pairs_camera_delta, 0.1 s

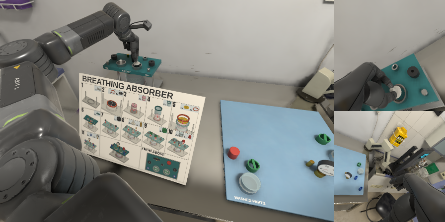R 537 85 7, 0 70 71, 66 -53 53, 96, tips 15 -12 123, 21 106 124, 4 106 125, -13 107 122, -28 104 102. L -147 -251 745, 0 71 71, -9 71 -70, 1, tips 16 -35 125, 17 -57 126, 7 -45 63, -10 -43 56, -22 -42 51. Base. Head 41 45. Camera 549, 0 -70 -71

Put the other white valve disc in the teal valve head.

R: thumb thumb_x=+0 thumb_y=+0 thumb_z=+0 | L: position x=+1 y=+3 z=+1 rotation rx=+0.0 ry=-0.3 rz=+0.3 grip=-1 thumb thumb_x=+1 thumb_y=-8 thumb_z=-3 index index_x=+1 index_y=+9 index_z=-3 middle middle_x=+0 middle_y=+1 middle_z=+1 ring ring_x=+0 ring_y=+0 ring_z=+0 little little_x=+0 little_y=+0 little_z=+0 | base forward=+0 left=+0 turn_left=+0.0
